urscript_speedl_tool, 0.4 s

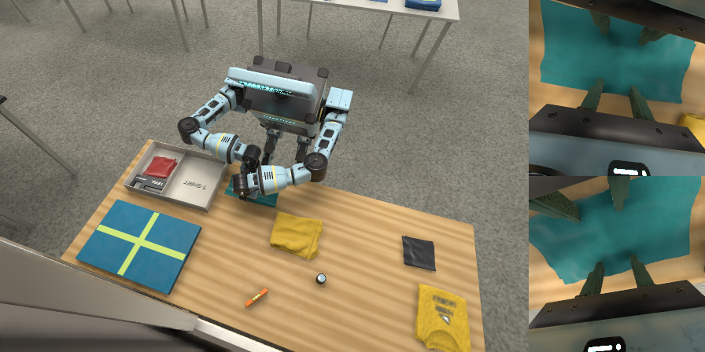R -72 1107 680, 0 100 -2, -94 1 33, 46. L -93 1106 595, 9 97 25, 95 0 -33, 46. Base. Camera 1136, -2 84 54, 100 2 0

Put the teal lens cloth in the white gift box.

speedl(in_tool([0.000, 0.000, 0.036, 0.00, 0.00, 0.00]), a=5) # right
rq_move(148) # right
speedl(in_tool([-0.006, -0.002, 0.034, 0.00, 0.03, 0.00]), a=5) # left
rq_move(148) # left
set_base([0.000, 0.000, 0.000])
